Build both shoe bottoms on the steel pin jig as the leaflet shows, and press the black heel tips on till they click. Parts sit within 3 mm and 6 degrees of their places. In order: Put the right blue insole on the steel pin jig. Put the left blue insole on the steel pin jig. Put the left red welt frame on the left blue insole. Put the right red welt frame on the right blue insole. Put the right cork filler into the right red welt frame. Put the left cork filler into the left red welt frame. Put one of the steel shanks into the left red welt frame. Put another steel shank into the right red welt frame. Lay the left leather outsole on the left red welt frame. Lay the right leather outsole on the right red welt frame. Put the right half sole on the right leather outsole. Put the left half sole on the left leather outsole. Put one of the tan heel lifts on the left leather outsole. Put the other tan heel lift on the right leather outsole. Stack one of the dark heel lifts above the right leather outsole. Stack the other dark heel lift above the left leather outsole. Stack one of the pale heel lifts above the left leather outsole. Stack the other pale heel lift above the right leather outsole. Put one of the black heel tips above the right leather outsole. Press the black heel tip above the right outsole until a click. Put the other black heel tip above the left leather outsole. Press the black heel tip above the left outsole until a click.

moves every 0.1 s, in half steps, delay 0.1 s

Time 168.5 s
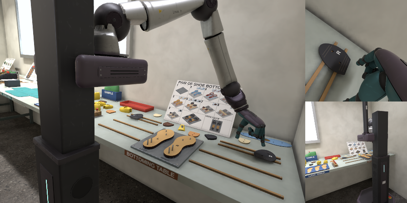C513 R616573420500600500579500439060t515495624i515595627m506544574r490540566l479539559e546449421

R572548488
R536548493
R515532497
hold
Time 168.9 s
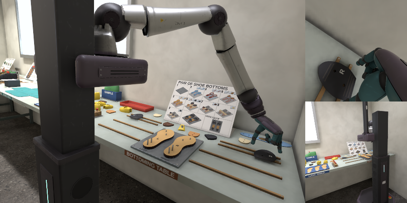C513 R628580419499600500579501439060t515495624i515595627m506544574r490540566l479539559e549462415

hold
hold
hold
hold
hold
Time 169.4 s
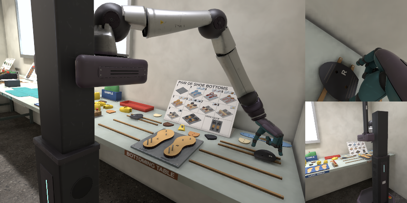C513 R629581419499600501579501439060t515495624i515595627m506544574r490540566l479539559e549462415

R496496501
hold
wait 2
R505514513
R512528523
